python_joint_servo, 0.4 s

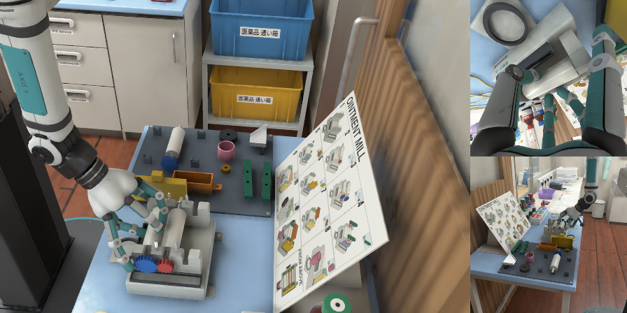R joints 52 64 121 -42 -44 -11, 430 -284 89, 64 -7 -77, 77 1 64, 35, tips 0 -30 147, 98 -32 141, 14 19 146, -13 19 146, -89 -29 145. Torso joints 929. Base. Camera 617 -831 776, -4 75 -66, 100 8 4
arm.servo_j([0.906, 1.115, 2.116, -0.725, -0.764, -0.185])
arm.gripper.move(0.035)
arm.move_thumb(0.000, -0.030, 0.147)
arm.move_index(0.098, -0.032, 0.141)
arm.move_middle(0.014, 0.019, 0.146)
arm.move_ring(-0.013, 0.019, 0.146)
arm.move_little(-0.089, -0.029, 0.145)
torso.move(0.929)
base.move(0.000, 0.000, 0.000)

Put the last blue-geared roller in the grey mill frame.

arm.servo_j([0.840, 0.910, 2.351, -0.658, -0.749, -0.194])
arm.gripper.move(0.049)
arm.move_thumb(0.000, -0.033, 0.147)
arm.move_index(0.108, -0.035, 0.133)
arm.move_middle(0.019, 0.026, 0.147)
arm.move_ring(-0.019, 0.026, 0.147)
arm.move_little(-0.103, -0.033, 0.137)
